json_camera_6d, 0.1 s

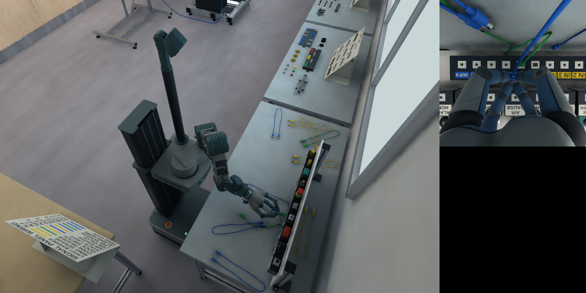R 285 335 1339, 82 56 11, 57 -79 -21, 14, tips 0 -21 157, 21 0 157, 0 12 156, -13 0 155. Base. Camera 1385, -1 -59 -81
{"arm": {"position": [0.285, 0.335, 1.339], "rotation": [0.036, -0.237, 0.971, 0.568, -0.794, -0.215], "gripper": 0.014, "thumb": [0.000, -0.021, 0.157], "index": [0.021, 0.000, 0.157], "middle": [0.000, 0.012, 0.156], "ring": [-0.013, 0.000, 0.155]}, "base": [0.000, 0.000, 0.000]}

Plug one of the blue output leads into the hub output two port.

{"arm": {"position": [0.266, 0.368, 1.330], "rotation": [-0.032, -0.291, 0.956, 0.637, -0.743, -0.204], "gripper": 0.011, "thumb": [0.000, -0.019, 0.156], "index": [0.016, 0.000, 0.156], "middle": [0.000, 0.011, 0.156], "ring": [-0.012, 0.000, 0.155]}, "base": [0.000, 0.000, 0.000]}
